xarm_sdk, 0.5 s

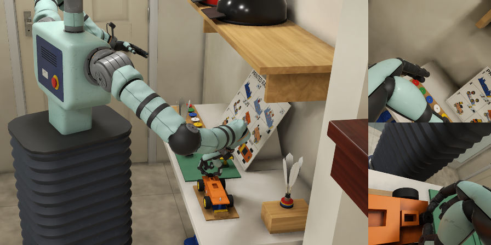R 330 -357 853, 5 -9 -99, -43 90 -10, 8, tips 9 25 90, 17 52 92, 6 38 53. L 428 297 1106, 35 -90 -26, -84 -42 34, 81, tips 13 10 103, 18 -89 104, 3 -89 105. Base. Camera -620 -1516 1747, 53 74 -42, 82 -57 3
right.set_servo_cartesian([330.1, -356.6, 853.3, -174.1, 0.2, -154.4])
right.set_gripper_position(83)
right.move_thumb(8.7, 24.7, 90.1)
right.move_index(16.8, 52.4, 92.1)
right.move_middle(5.6, 38.0, 52.9)
left.set_servo_cartesian([427.6, 297.2, 1105.7, 127.1, -65.0, -13.1])
left.set_gripper_position(850)
left.move_thumb(12.7, 10.3, 103.3)
left.move_index(17.8, -89.0, 104.3)
left.move_middle(3.4, -89.5, 105.3)
base.move(0.0, 0.0, 0.0)

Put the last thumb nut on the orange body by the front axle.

right.set_servo_cartesian([336.5, -345.7, 865.2, -174.8, 0.9, -161.7])
right.set_gripper_position(144)
right.move_thumb(13.2, 21.1, 90.1)
right.move_index(15.5, 58.3, 91.7)
right.move_middle(5.6, 36.3, 59.7)
left.set_servo_cartesian([428.1, 296.8, 1105.8, 127.1, -65.0, -13.2])
